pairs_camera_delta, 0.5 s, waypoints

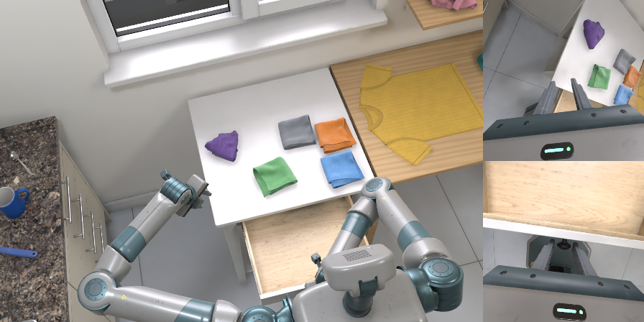R 279 461 1844, 6 43 90, 97 -23 5, 46. L -128 126 1788, 24 14 96, 60 -80 -4, 40. Base. Camera 2536, -8 -52 -85

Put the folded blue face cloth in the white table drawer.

R: position x=-7 y=-43 z=-62 rotation rx=-8.6 ry=+2.1 rz=-0.4 | L: position x=+0 y=+0 z=+0 | base forward=+0 left=+0 turn_left=+0.0
